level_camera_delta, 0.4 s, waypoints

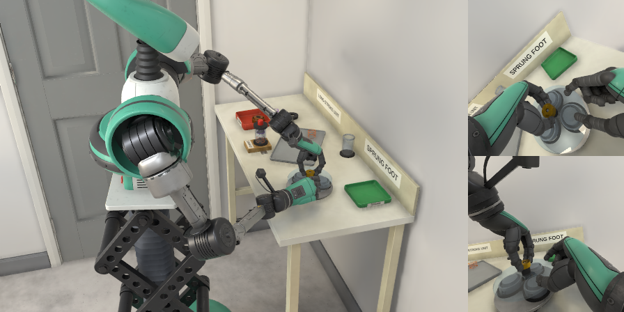R 221 962 1425, 36 46 81, 86 -50 -10, 21, tips 15 22 125, 15 72 126, 7 44 74, -10 40 66, -21 39 59. L 230 956 1487, -1 100 -1, -99 -1 -13, 25, tips 15 -27 124, 24 -66 125, 6 -66 125, -10 -40 61, -21 -40 55. Base. Camera 1020, -2 51 86, 100 3 0

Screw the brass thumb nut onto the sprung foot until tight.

R500502500500500500504t496496500i500500500m500500500r500500499l500500500 L501498500498575499485t500490498i499506499m500504498r500500497l500499498 B500500500
